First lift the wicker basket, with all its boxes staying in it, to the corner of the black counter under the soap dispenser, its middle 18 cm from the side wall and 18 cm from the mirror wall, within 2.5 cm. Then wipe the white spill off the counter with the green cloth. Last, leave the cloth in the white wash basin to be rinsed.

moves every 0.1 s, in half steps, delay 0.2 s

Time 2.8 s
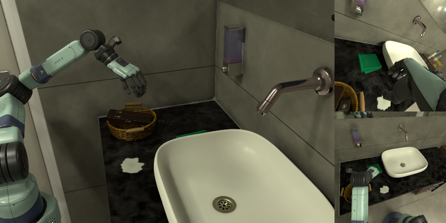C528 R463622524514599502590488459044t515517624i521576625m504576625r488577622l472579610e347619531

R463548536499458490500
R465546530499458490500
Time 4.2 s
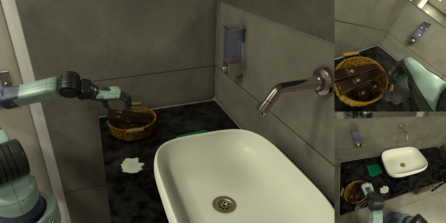C528 R443646538527593523584465542044t515517624i521576625m504576625r488577622l472579610e314625515

R473526502505458489500e505460496
R474524500506458490500e513448498
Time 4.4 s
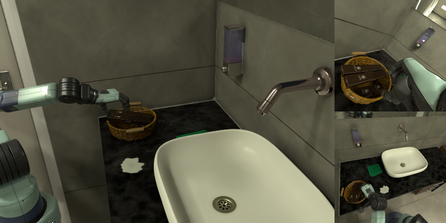C528 R441648539527592527577462552044t515517624i521576625m504576625r488577622l472579610e314627516

R475524499506458490500e521442504
R476524497505458489500e532440508
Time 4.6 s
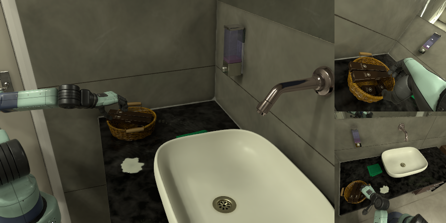C528 R439650539527591532568459560044t515517624i521576625m504576625r488577622l472579610e314625515

R476522497505458489500e540436511
R478520498505460489500e546434510
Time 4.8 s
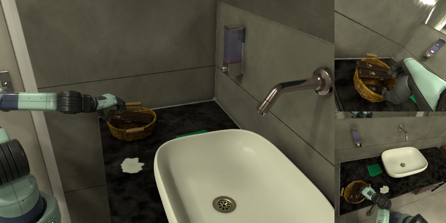C528 R436652539525589537559456567044t515517624i521576625m504576625r488577622l472579610e316620515

R480518497505466491500e549436509
R485514498504472493500e543444506
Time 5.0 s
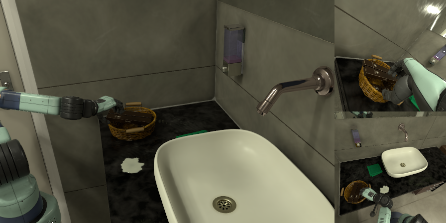C528 R434654539523588541548453574044t515517624i521576625m504576625r488577622l472579610e319615516

R489510498502480497500e533458504
Re521474501
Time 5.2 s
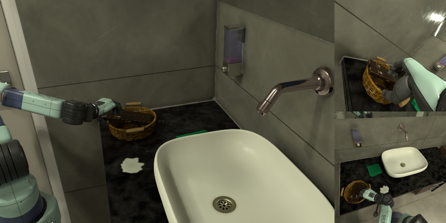C528 R432656539521587545539450577044t515517624i521576625m504576625r488577622l472579610e323609517

hold
hold
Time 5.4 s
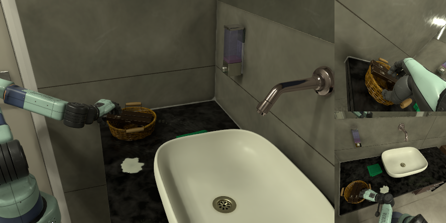C528 R432657539520586547534449579044t515517624i521576625m504576625r488577622l472579610e326605517

R500504500500500500500t500501500i500499500r500499500
R502514501t500504500i500495500m500496500r500495500l500497500e508484498
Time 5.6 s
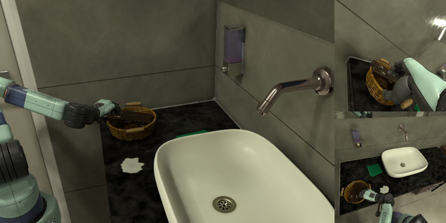C528 R431657539519586547533449579044t515517624i521576625m504576625r488577622l472579610e327604517

R505526503r500495500e519470495
R509540505t500504500i500495500m500496500r500495500l500497500e532460498
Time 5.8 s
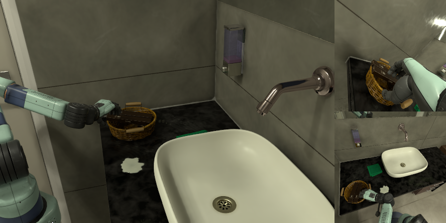C528 R431657539519586547533449579043t515518624i521576625m504576625r488576622l472579610e327604517

R509550508t500503500i500495500m500496500r500495500l500496500e537468504
R509558508t500503500i500495500m500496500r500495500e535492515
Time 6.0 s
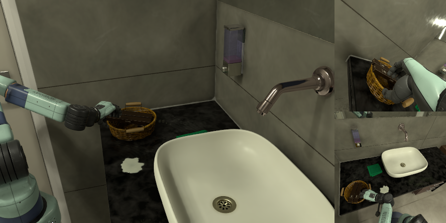C528 R432659539519586547533449579037t515520624i521572625m504573625r488572622l472576610e328602517

R509558508i500495500m500496500r500495500l500496500e533512523
R507552507t500503500i500495500m500496500r500495500l500496500e532508520
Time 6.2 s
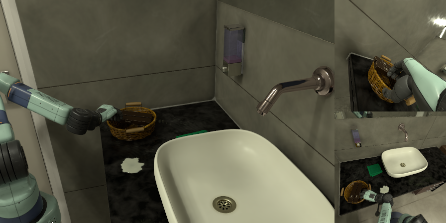C528 R433665540519586547533449579031t515523624i521568625m504570625r488569622l472574610e333598518

R506542506t499503500i500495500m500496500r500495500l500496500e533492511
R502526504t499503500i500495500m500496500r500495500l500495500e524484503
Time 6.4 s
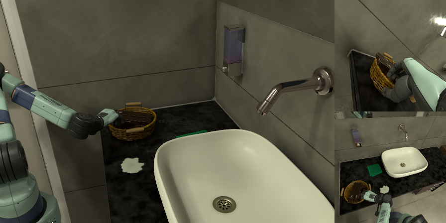C528 R433669541519586547533449579029t516523624i521566625m504568625r488566622l472572610e335599519

Rt500503500i500495500m500496500r500495500l500495500e513488498
Rt500503500i500495500m500496500r500495500l500494500
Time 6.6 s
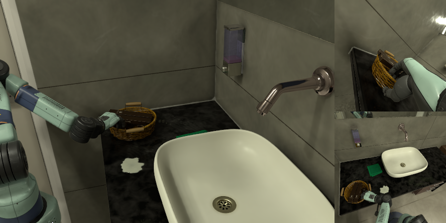C528 R434673541519586547533449579024t515525624i521563625m504566625r488563622l472569610e338599521

Rt500504500i500495500m500496500r500494500l500494500
Ri500499500m500496501r500494500l500494500
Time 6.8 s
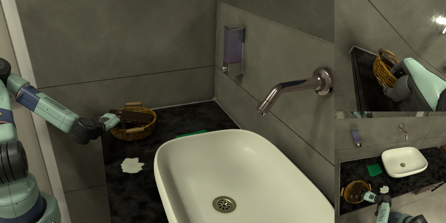C528 R434674541519586547533449579020t515527624i521560626m504563625r488560622l472566610e339598521

Rt500504500m500496500r500494500l500494500
R500500500t500504500i500501499m500495500r500495500l501494500
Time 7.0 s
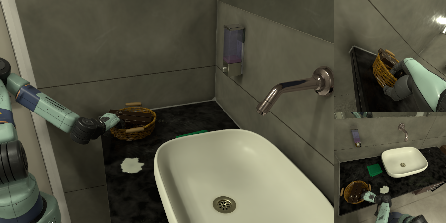C528 R434673541519586547533449579016t515529624i521559626m504561625r488557622l472562610e339597521

Rt500504501m500495500l501494500
Rt500504500m500495500
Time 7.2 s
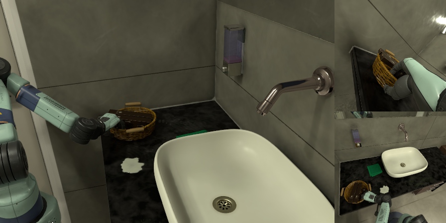C528 R434673541519586547533449580013t515531624i521559626m504558625r488553622l472559610e339597520

Rt500505500m500495500l500497499
Rt500506500i500501501m500496500
